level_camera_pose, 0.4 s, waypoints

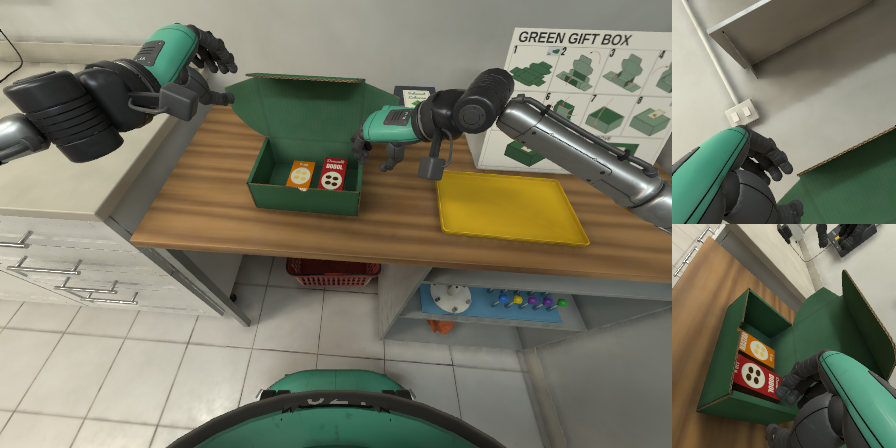R 74 349 393, -3 96 28, -88 -16 44, 29, tips 14 25 124, 21 69 126, 4 69 125, -12 70 122, -28 70 109. L -171 207 417, 29 71 64, -5 68 -73, 29, tips 15 -25 124, 21 -69 126, 4 -69 125, -12 -70 122, -27 -72 109. Base. Head 0 49. Camera 480, 0 82 57, 100 0 0
R519587348497596528412484544029t500500500i500500500m500500500r500500500l500500500 L457552354529571564495568427029t500500500i500500500m500500500r500500500l500500500 B500500500 E500500

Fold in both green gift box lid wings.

R529575351483596521440473575030t500499500 L446551361536580548496553415029
